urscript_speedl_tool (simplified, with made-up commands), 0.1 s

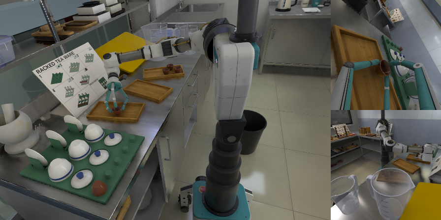R -302 582 837, 19 35 -92, -82 -46 -35, 40, tips 0 -29 199, 17 10 197, -25 19 199. Base. Camera 1475, -5 59 81, 100 9 0

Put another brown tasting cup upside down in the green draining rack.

speedl(in_tool([0.000, 0.000, 0.000, 0.00, 0.00, 0.00]), a=5)
rq_move(223)
set_thumb([0.000, 0.010, 0.001])
set_index([-0.014, -0.011, -0.005])
set_middle([0.006, -0.019, -0.004])
set_base([0.000, 0.000, 0.00])
